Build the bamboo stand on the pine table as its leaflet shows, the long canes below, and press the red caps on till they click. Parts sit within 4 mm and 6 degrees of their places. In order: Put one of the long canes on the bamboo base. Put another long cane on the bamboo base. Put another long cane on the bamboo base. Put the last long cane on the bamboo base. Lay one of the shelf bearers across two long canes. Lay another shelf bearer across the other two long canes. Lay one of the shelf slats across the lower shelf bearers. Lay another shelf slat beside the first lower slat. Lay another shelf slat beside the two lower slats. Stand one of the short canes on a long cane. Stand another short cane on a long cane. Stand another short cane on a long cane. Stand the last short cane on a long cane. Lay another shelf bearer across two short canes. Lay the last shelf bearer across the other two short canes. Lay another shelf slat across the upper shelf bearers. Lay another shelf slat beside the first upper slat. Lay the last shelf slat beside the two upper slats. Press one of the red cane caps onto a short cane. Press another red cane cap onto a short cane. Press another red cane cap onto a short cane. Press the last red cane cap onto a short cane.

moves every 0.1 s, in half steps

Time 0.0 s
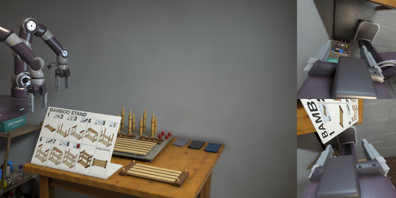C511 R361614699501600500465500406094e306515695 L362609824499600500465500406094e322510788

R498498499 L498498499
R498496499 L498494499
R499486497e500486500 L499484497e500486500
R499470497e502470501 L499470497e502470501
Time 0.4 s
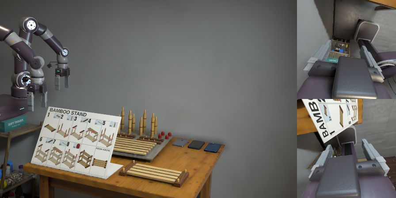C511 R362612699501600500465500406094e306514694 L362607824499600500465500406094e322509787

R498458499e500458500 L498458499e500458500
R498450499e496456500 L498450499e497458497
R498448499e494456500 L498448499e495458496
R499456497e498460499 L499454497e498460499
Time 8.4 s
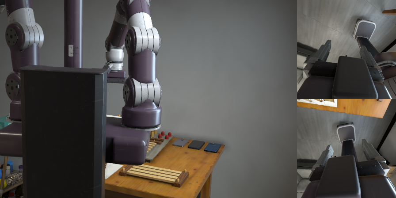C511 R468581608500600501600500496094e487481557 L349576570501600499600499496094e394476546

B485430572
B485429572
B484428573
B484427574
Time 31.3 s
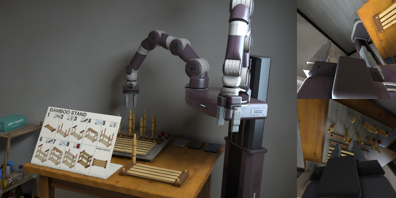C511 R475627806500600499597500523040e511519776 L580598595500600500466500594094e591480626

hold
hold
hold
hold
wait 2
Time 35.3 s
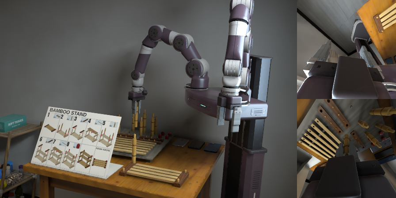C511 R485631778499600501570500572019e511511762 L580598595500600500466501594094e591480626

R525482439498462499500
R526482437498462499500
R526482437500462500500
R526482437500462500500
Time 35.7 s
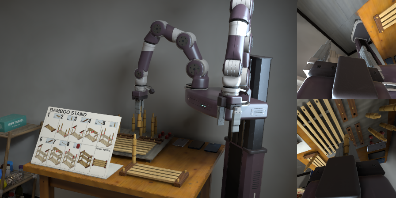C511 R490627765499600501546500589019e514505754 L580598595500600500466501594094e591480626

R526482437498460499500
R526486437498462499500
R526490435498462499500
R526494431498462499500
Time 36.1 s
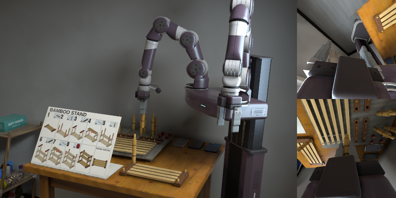C511 R495624751499600501519499598019e516500745 L580598595500600500466501594094e591480626

R529500428498462499500
R529504428498462499500e493496450 Le499500502
R530506426498460499500
R530510421500460500500
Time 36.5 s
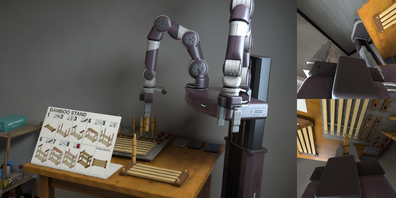C511 R501625735499600500490500599019e515499734 L580598594500600500466501594094e591480626

R530514419500462500500e518512436 Le500502500
R533516418500462500500e533520435 Le498500499
R534520416500462500500e537522437 Le501500496
R534522415498462499500e537526437 Le500498496
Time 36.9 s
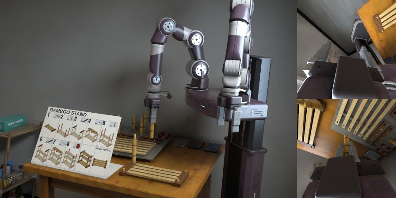C511 R507628719499600500465499594019e521503720 L580598594501600500466501594094e591480626

R534524415498462499500
R534524415499462497500
R532524414500462500500
R532522414500462500500
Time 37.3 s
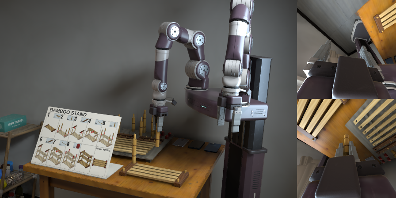C511 R515635699500600500437500578019e524508704 L580598594500600500466501594094e591480626

R534522416500462500500
R529520428498468499500
R523516449498476499500
R512508473498486499500
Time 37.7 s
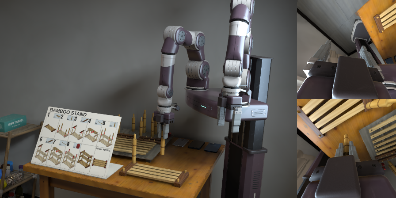C511 R521639685500600501422500562019e530513692 L581598594500600500466500594094e591480626

R504502491
hold
hold
hold
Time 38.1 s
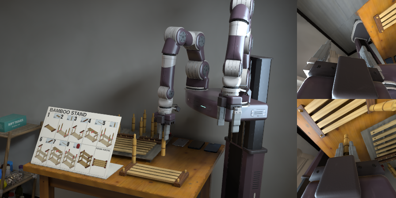C511 R522639682500600500419500559019e530513692 L580598594500600500466500594094e591480626

hold
R499500502
R499500504
hold
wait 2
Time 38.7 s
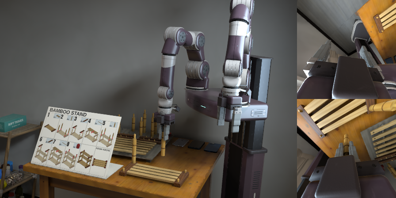C511 R522640682500600500419500559019e530514692 L580598594500600500466500594094e591480626

B496500505
B483501519
B470502534
B464502541
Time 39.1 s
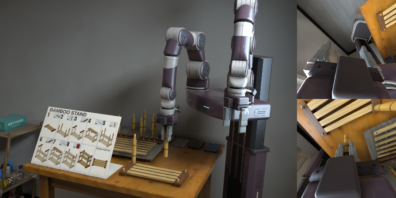C511 R527640680501600500416501555019e537513690 L591598595501600500461500592094e601480628

B469501535
B482501520
hold
hold
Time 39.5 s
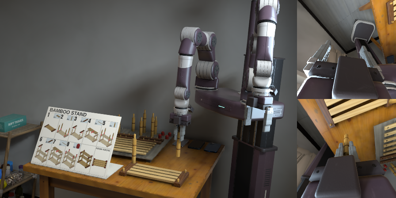C511 R540639679499600500413500549019e545514689 L609598599499600499455500589094e614480631

hold
hold
L512496507499498502500
L511496506
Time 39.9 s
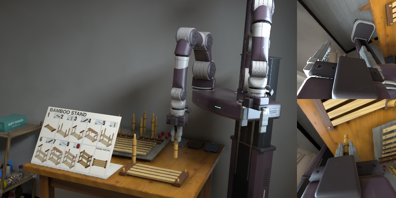C511 R538640678500600500413500549019e545513689 L607598598500600500455500589094e614480631

hold
hold
R505496481500490500500
R519492462500478500500
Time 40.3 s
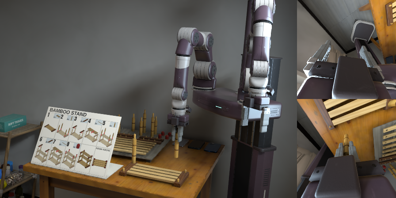C511 R538639678500600500412500548019e546513688 L607598598500600500455500589094e614480631

R530490447500470500500
R535488436498464499500
R535488436499464497500
R531492441499466497500
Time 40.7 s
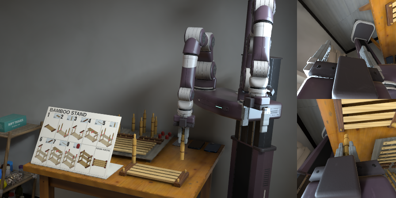C511 R545637664500600500403500523019e553513682 L607598598500600500455500589094e614480631

R522506459498476499500
R511518476498486499500
R505514491
hold
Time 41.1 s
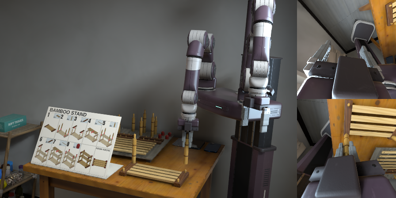C511 R548639657500600500401500511019e556516679 L607598598500600500455500589094e614480631

R501500503500500500500
hold
hold
hold
hold
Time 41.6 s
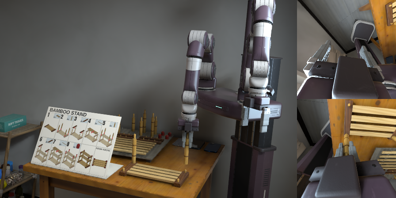C511 R548640657500600500401500511019e556516678 L607598598500600500455500589094e614480631

R500498504
hold
hold
hold
R500512511
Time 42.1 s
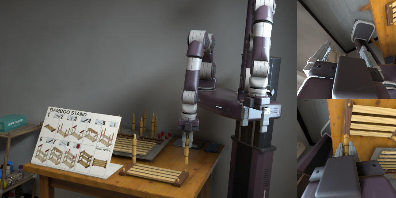C511 R548640657500600500401500511019e556516679 L607598598500600500455500589094e614480631

R502524518497500501500
R503526516
R502524511
R500522504
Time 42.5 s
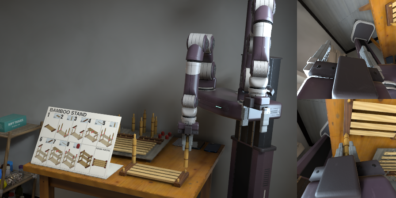C511 R549645660500600499401500511019e555520677 L607598598500600500455500589094e614480631

R499518502
R499516502
R501518503
R501518503
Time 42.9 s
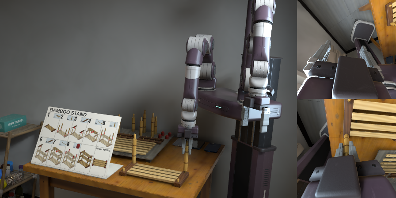C511 R549649660500600499401500511019e554524675 L607598598500600500455500589094e614480631

R499516504
R499510502
hold
hold
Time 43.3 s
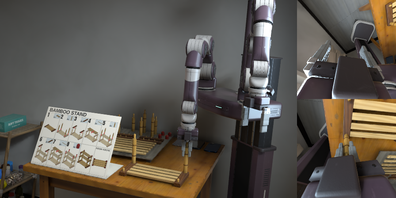C511 R549652660500600499401500511019e554526674 L607598598500600500455500589094e614480631

hold
R501500503500500500521
hold
hold
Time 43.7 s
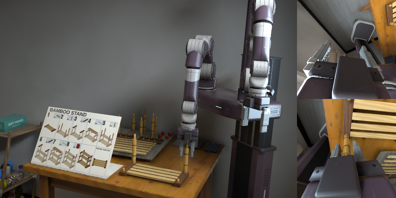C511 R549652660500600499401500511040e554526674 L607598598500600500455500589094e614480631

hold
R499494504
R499472504
R500448504
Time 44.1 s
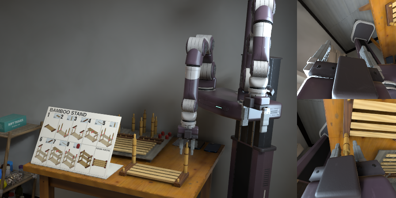C511 R548648660500600499401500511040e554524675 L607598598500600500455500589094e614480631

R501430503
R500422504
R492424516500506500500
R482434536500514500500
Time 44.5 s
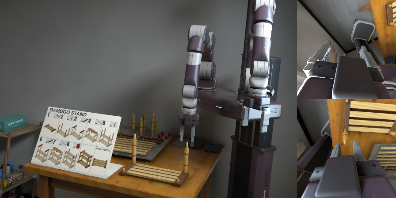C511 R547632663499600499401500514040e556510683 L607598598500600500455500589094e614480631

R470450563501524498500
R459464587503534499500
R452474599502538501500
R451478601502538501500
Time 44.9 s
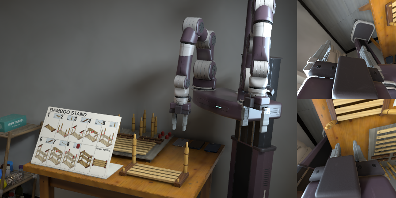C511 R539625681500600498407500537040e551501696 L607598598500600500455500589094e614480631

R453480602502540501500
R453480602502540501500
R452480604502540501500
R451480601502540501500
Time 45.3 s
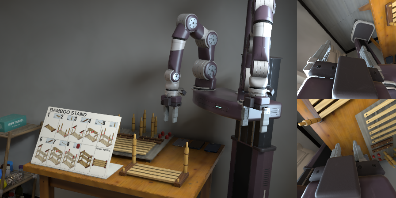C511 R528620703500600498422501563040e545497712 L607598598500600500455500589094e614480631

R453482602504538501500
R455484603504538501500
R457486603504540501500
R459490604504540500500
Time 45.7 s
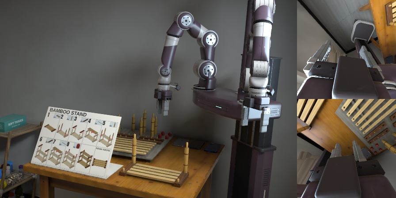C511 R519617724500600498443501582040e542494726 L607598598500600500455500589094e614480631

R460494607503540499500
R462498606502540501500
R466500607504540501500
R471504606504538500500
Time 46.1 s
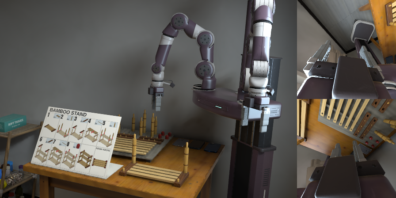C511 R512617744500600498466502594040e538495740 L607598598500600500455500589094e614480631

R473508607504538500500
R472510609504540501500
R476514609504540501500
R478516609504540500500
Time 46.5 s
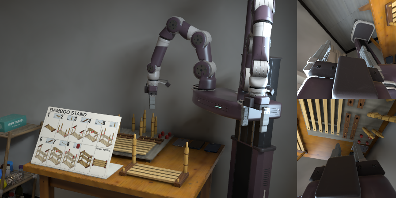C511 R506620770500600499498501600040e535499753 L607598598500600500455500589094e614480631

R478516609504540500500
R479516607503540499500
R479516607502540501500
R478516609504540501500
